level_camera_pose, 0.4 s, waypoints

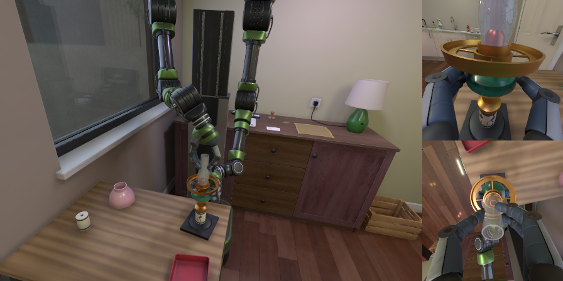R -3 376 628, 0 100 0, -94 0 35, 19, tips 0 -20 144, 12 13 145, -12 20 146. L -5 500 632, -33 0 -94, -94 0 33, 67, tips 0 43 145, 12 -38 147, -12 -44 147. Base. Camera 1420, 2 41 91, 100 -6 0
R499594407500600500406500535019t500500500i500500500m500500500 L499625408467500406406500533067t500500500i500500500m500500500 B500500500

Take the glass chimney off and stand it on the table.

R500593407500600500406500535004t500518493i500488495m500482493 L499625408467500406406500533052t500458487i500528493m500536492
